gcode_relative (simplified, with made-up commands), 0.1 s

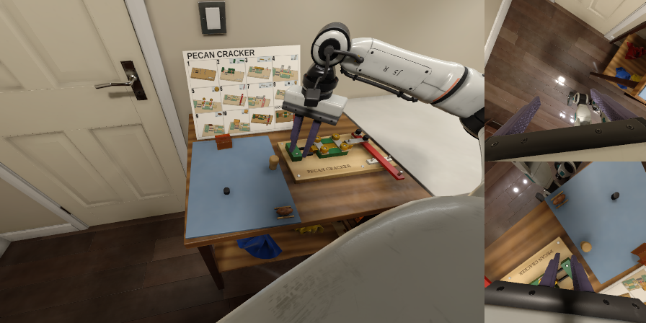R 395 -371 96, 0 0 -100, 90 44 0, 28. L 347 349 190, 0 0 -100, 33 -94 0, 128. Base. Head -29 46. Camera 140 -40 444, 61 -34 -72, -49 -87 0

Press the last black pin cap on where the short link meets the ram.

T1 G91 G1 X2.5 Y22.9 Z0.1 A-0.2 B0.0 C0.5 S27.7
